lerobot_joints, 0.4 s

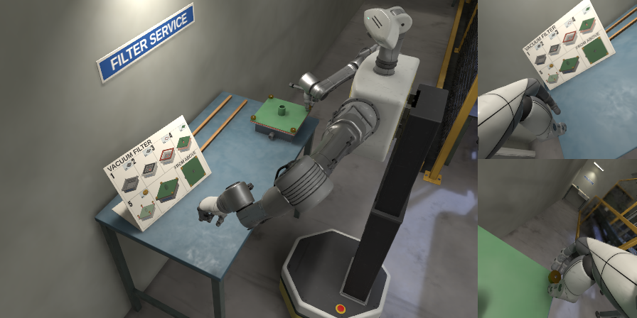R joints 17 66 -55 133 33 -115 155, 399 -421 101, 0 0 -100, -3 -100 0, 27, tips 15 28 134, 26 71 135, 6 72 135, -12 47 60. L joints 35 108 -91 122 -13 -18 112, 422 503 173, 0 0 -100, -100 0 0, 9, tips 16 -33 134, 16 -69 135, 7 -47 80, -11 -44 71. Torso joints 856. Base. Camera -51 1210 1250, 34 -65 -68, -88 -47 0
{"right_j1.pos": 16.5, "right_j2.pos": 66.0, "right_j3.pos": -54.7, "right_j4.pos": 132.9, "right_j5.pos": 32.8, "right_j6.pos": -115.2, "right_j7.pos": 155.2, "right_grip.pos": 26, "right_thumb_x.pos": 14.9, "right_thumb_y.pos": 28.2, "right_thumb_z.pos": 134.3, "right_index_x.pos": 26.2, "right_index_y.pos": 71.0, "right_index_z.pos": 135.4, "right_middle_x.pos": 6.4, "right_middle_y.pos": 71.7, "right_middle_z.pos": 135.2, "right_ring_x.pos": -11.5, "right_ring_y.pos": 46.9, "right_ring_z.pos": 60.3, "left_j1.pos": 34.9, "left_j2.pos": 108.2, "left_j3.pos": -90.8, "left_j4.pos": 122.4, "left_j5.pos": -13.4, "left_j6.pos": -17.8, "left_j7.pos": 112.2, "left_grip.pos": 9, "left_thumb_x.pos": 15.6, "left_thumb_y.pos": -32.5, "left_thumb_z.pos": 134.0, "left_index_x.pos": 16.4, "left_index_y.pos": -68.6, "left_index_z.pos": 135.2, "left_middle_x.pos": 6.7, "left_middle_y.pos": -47.3, "left_middle_z.pos": 80.1, "left_ring_x.pos": -11.0, "left_ring_y.pos": -43.5, "left_ring_z.pos": 71.2, "t1.pos": 855.6, "forward.pos": 0.0, "left.pos": 0.0, "turn_left.pos": 0.0}

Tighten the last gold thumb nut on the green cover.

{"right_j1.pos": 16.6, "right_j2.pos": 66.6, "right_j3.pos": -55.0, "right_j4.pos": 133.6, "right_j5.pos": 32.3, "right_j6.pos": -114.8, "right_j7.pos": 154.1, "right_grip.pos": 33, "right_thumb_x.pos": 14.7, "right_thumb_y.pos": 24.0, "right_thumb_z.pos": 134.3, "right_index_x.pos": 26.2, "right_index_y.pos": 76.0, "right_index_z.pos": 135.6, "right_middle_x.pos": 6.4, "right_middle_y.pos": 76.6, "right_middle_z.pos": 135.2, "right_ring_x.pos": -11.5, "right_ring_y.pos": 45.6, "right_ring_z.pos": 67.1, "left_j1.pos": 34.8, "left_j2.pos": 108.2, "left_j3.pos": -90.8, "left_j4.pos": 122.4, "left_j5.pos": -13.4, "left_j6.pos": -17.8, "left_j7.pos": 112.2, "left_grip.pos": 9, "left_thumb_x.pos": 15.4, "left_thumb_y.pos": -32.5, "left_thumb_z.pos": 134.0, "left_index_x.pos": 16.2, "left_index_y.pos": -69.4, "left_index_z.pos": 135.0, "left_middle_x.pos": 7.0, "left_middle_y.pos": -47.6, "left_middle_z.pos": 80.0, "left_ring_x.pos": -11.0, "left_ring_y.pos": -44.2, "left_ring_z.pos": 70.8, "t1.pos": 855.6, "forward.pos": 0.1, "left.pos": 0.0, "turn_left.pos": 0.0}
